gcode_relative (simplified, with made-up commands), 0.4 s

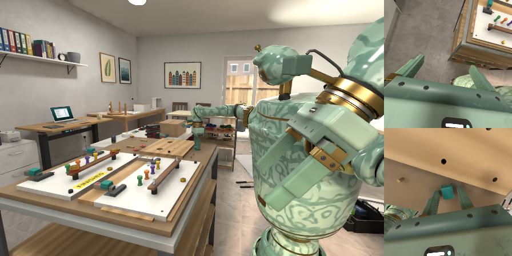R 336 -477 42, 0 0 -100, 14 -99 0, 43. L 369 372 254, 54 -22 -81, -38 -92 -1, 110. Base. Camera 520 610 376, -13 -97 -20, -99 13 2

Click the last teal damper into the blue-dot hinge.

T1 G91 G1 X-0.7 Y0.5 Z-5.3
